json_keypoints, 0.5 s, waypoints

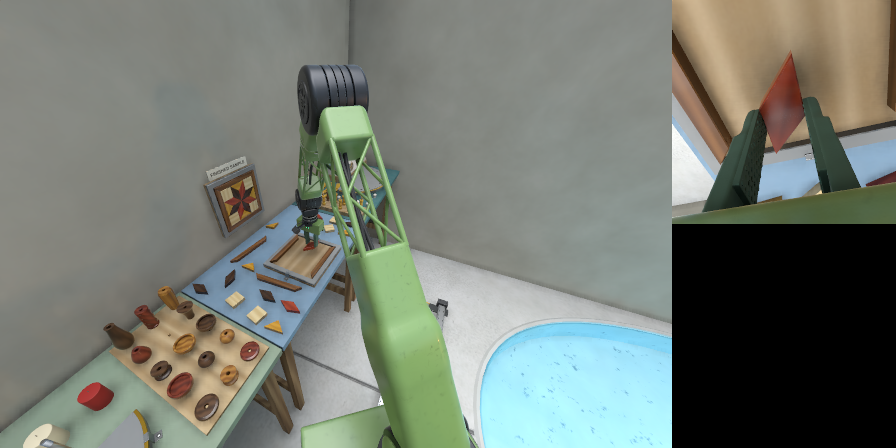R 812 119 46, 0 0 -100, 63 78 0, 33. Base. Head -12 36. Camera 26 176 721, 79 -17 -58, -21 -98 0
{"arm": {"points": [811.9, 118.9, 166.2, 795.0, 98.4, 46.1, 828.7, 139.9, 46.2]}, "base": [0.0, 0.0, 0.000], "head": [-0.213, 0.622]}

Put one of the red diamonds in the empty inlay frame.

{"arm": {"points": [806.9, 118.0, 164.5, 792.8, 100.7, 44.4, 821.0, 136.2, 44.6]}, "base": [0.1, 0.0, 0.000], "head": [-0.210, 0.622]}
